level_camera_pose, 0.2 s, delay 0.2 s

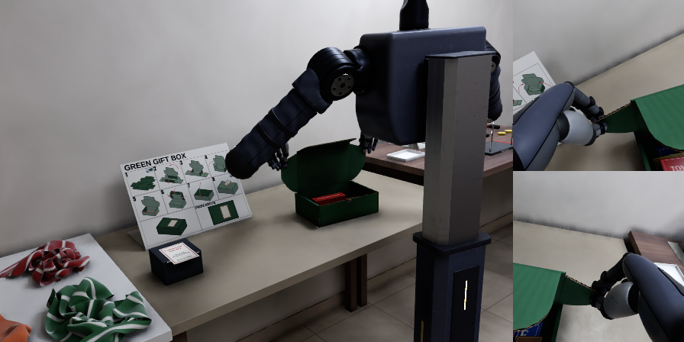R 382 458 1746, -26 97 -3, -13 -1 99, 0, tips 15 39 124, 23 50 126, 5 54 125, -12 47 121, -27 49 109. L 67 458 1607, 21 97 15, 57 0 -82, 0, tips 15 -42 124, 21 -53 125, 5 -55 126, -12 -48 122, -27 -50 109. Base. Camera 658, -2 28 96, 100 7 0
R596615686474597497487499599000t500500500i500500500m500500500r500500500l500500500 L517615652521597515557500418000t500500500i500500500m500500500r500500500l500500500 B500500500

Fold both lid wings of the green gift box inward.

R594615678466594500501500600000t503525488i497483493m500493496r500501500 L517614652521597515557500418000t504474488i499513494m500512494
